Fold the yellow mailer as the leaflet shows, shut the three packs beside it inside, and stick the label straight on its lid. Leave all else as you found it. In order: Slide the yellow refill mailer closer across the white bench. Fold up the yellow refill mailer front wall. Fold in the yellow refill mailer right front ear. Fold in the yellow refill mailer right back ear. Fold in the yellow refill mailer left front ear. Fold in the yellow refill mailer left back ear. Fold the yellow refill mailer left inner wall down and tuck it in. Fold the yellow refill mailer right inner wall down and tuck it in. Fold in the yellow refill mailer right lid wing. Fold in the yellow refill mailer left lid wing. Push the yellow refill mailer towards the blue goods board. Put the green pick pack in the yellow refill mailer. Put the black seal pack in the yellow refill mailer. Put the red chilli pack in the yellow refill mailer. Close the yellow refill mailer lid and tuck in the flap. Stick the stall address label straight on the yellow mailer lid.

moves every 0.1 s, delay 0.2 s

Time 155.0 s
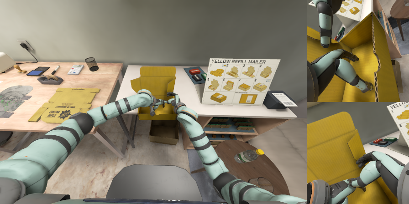C550 R519611357425541553557499582050t513509604i517573605m504570605e571622254 L508637356498600507420502440080t515507602i517419606m503410605e427590303 E501547

R502498469500498500500t500495500i500501500m500505500e506503473 L497504500i501505501
R499499483500497499500t500499500i500497500m500501500e505501486 L497495500
R496501495500494494500t500495500i500502500m500505500 L495478498t499501501i500507501
R493501500501489489500t500499500i500499501m500501500 L490460495t500503501i500499500
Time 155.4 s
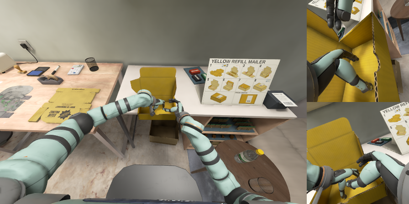C550 R520611342425541552556499583057t513505604i518577605m504574605e576623243 L508637356498600507420502440080t513507602i518418606m503410605e427590303 E501547

R489501503503483483500t500495500i500504500m500505500 L480453490t500504501i500490498
R487501505504478477500t500498500i500501500m500501500 L470455486i500488497
R486501508504473472500t500495500i500505500m500505500 L457463484t501501500i500491498
R485501511504468468500t500498500i500502500m500501500 L444474482t501497501i500498500m500503500
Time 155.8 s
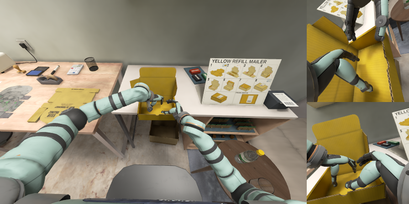C550 R516612341425552541541489590063t512502604i518577605m504577605e584619248 L503624353496600506420500440081t512509603i518420607m503410605e420583304 E501547

R485501514504466465500t500495500i500505500m500505500 L442483483t501500500i500499500m500501500
R486500516504465464500t500498500i500502500m500501500 L448488487t500498501i500502501m500503500
R487498517504466465500t500496500i500504500m500505500 L458492493498498498500
R487496517504468468500i500502500m500501500 L470496497497495495500t500497501m500501500
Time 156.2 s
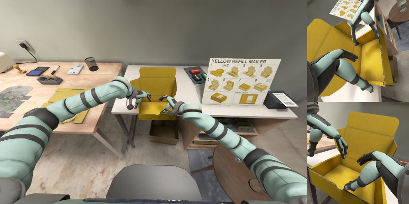C550 R510615345445582515489475596072t512497604i518582605m503581605e597601275 L482612346496600506420501440081t513509604i518412605m503412605e399576297 E501547

R487496516504472472500t500496500i500503500m500505500 L478499499497491491500t500499500i500501500m500501500
R487498513503477476500t501500500i500501500m500501500 L482500499496487486500t500491502i499506502m500504501
R490499509502483482500t500497499i500503499m500505500 L485500499494482480500t500498500i500502500m500503500
R493501505502489489500 L487500499492479476500t500497500i500502500m500501500
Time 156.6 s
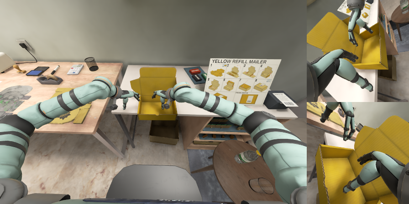C550 R506615352486599504437488577080t512493604i518586605m503584606e593578298 L468610345504600503425505434081t513507604i518414605m503413605e388573288 E501547

R497511502501494494500t500497499 L489501499492476473500t500491501i500505501m500503500
R500524500 L492501500491474471500t500499500i500501500e495528466
R501535499 L494500502491473469500t500497499i500503499m500505500
R502543499 L496500503491472469500t500500499m500505500
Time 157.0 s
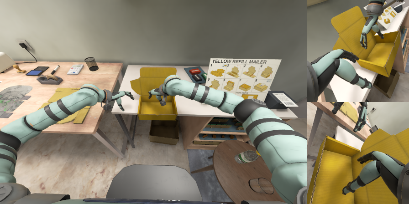C550 R504618355505600505423501563080t512490603i518587605m503589606e585573304 L463610345538593499453518414072t513502605i518418606m503416605e381579275 E501547

R502538499 L497499504491474471500t500498499i500502499m500505500
R501526499 L497498506492476473500t500496500i500505500m500505500
R500517498 L497498508494479477500t500495500i500506500m500505500
R501511499 L497499509495483481500t500495500i500506500m500505500
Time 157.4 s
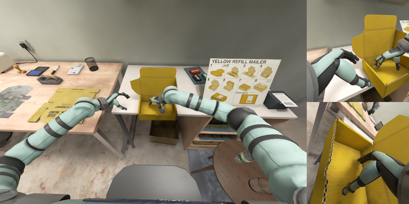C550 R504635356505600505423501563080t512490603i518587605m503589606e582581301 L461610347574567510500515401064t513499605i518421605m504422605e384594261 E501547

R502512499 L498499511496487486500t500495500i500506500m500505500
Ri500503499 L498500513497491491500t500496500i500505500m500505500
Rm501500501 L497501521498496495500t500496500m500501500
L498503531t500486498i500509499m500505499
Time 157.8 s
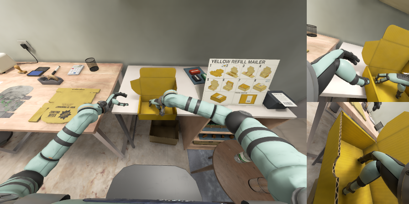C550 R503638357503600508423498563080t512489603i517588605m502590604e581584301 L460609352586544527529503404053t513493604i518428605m504428605e394607256 E501547

Rm502500502 L499505538t500496500i500503500m500502500
Rt501501500m502501502 L500505543t500488498i500508499m500506499
Ri501500500 L500504533500499501500t500506501i500496501m500499501
Rm502501502 L500501515m500499500
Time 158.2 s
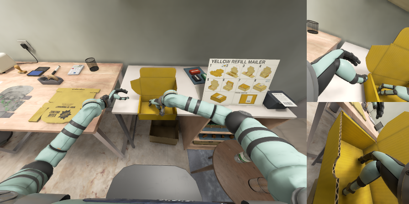C550 R503638357504600508423498563080t512489603i517590604m503589604e581584301 L459610364587540529532500405037t513484604i518436605m504433605e397606264 E501547

Rt501502501m502501503
Ri500499500 Li500498500
Rt501502501m502502503
Rt501502500
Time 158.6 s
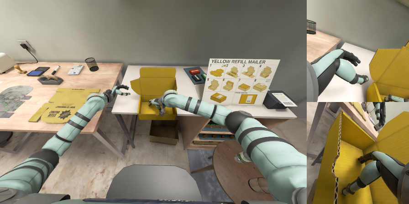C550 R503638357503600508423498563080t513488603i518590604m503589604e581584301 L459611373586541530532500405043t513488605i518433606m504432605e399604271 E501547

L500500502
L499501504
Rt501503500 L499501504
Rt501504501m501501501
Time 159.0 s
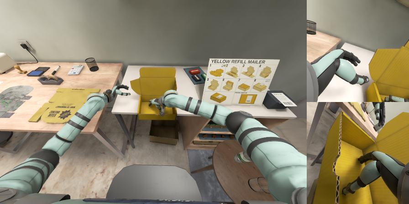C550 R503638357503600508423497563080t513489603i518589604m504590606e582584301 L459611373586541530533500405045t513489605i518432605m504432605e399604271 E501547

hold
Rt501505501
Rt501506501m501501500
Rt501507501
Rt501506501
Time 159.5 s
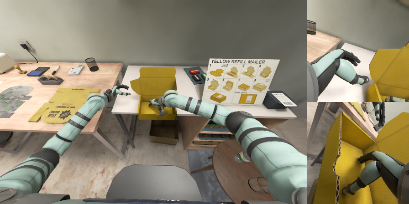C550 R503638357503600508423497563080t513490603i518589604m503590606e582584301 L459611373586541530533500405045t513489605i518432605m504432605e399604272 E501547

Rt501505501
Rm501500501
Rt500504501m501500502
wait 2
Rm502500502 L513500501
L525500501
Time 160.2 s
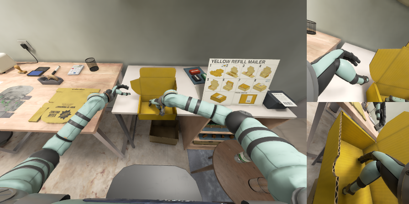C550 R503638357504600508423498563080t513490602i518589604m503590605e581584301 L459611373586541530533500405045t513489605i518432605m504432605e399604272 E501547

L528500501
L524500499
L513501490
L503501481500498499500
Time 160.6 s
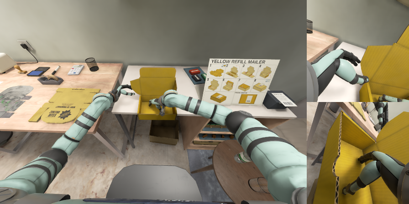C550 R503638357503600508423498563080t513490603i518589604m503590605e581584301 L467611373586541530533500405045t513489605i518432605m504432605e406607273 E501547

R500511499 L502500475500495499500
Rm501499501 L507500473500493500500
L515500477500492500500
L522500482500492500500
